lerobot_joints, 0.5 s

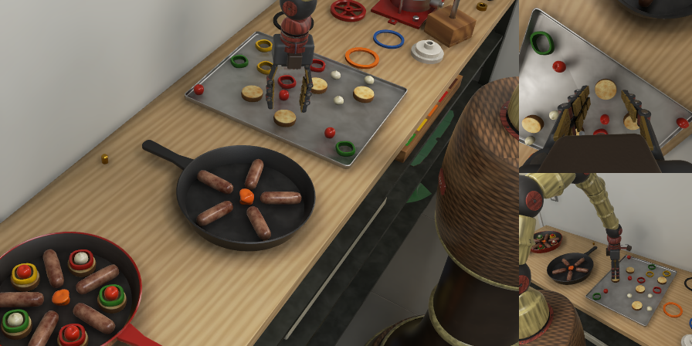R joints 27 31 39 81 0 29 -124, 547 -262 68, -1 0 -100, 99 13 -1, 67. Torso joints 411. Base. Camera 621 1237 1226, -1 -73 -68, -100 -5 7
{"j1.pos": 27.0, "j2.pos": 31.4, "j3.pos": 38.5, "j4.pos": 81.3, "j5.pos": -0.2, "j6.pos": 28.9, "j7.pos": -124.4, "grip.pos": 51, "t1.pos": 411.1, "forward.pos": 0.0, "left.pos": 0.0, "turn_left.pos": 0.0}

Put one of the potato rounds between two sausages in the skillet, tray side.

{"j1.pos": 26.9, "j2.pos": 33.4, "j3.pos": 38.9, "j4.pos": 80.2, "j5.pos": -0.1, "j6.pos": 27.7, "j7.pos": -124.3, "grip.pos": 51, "t1.pos": 411.0, "forward.pos": 0.1, "left.pos": 0.0, "turn_left.pos": 0.0}
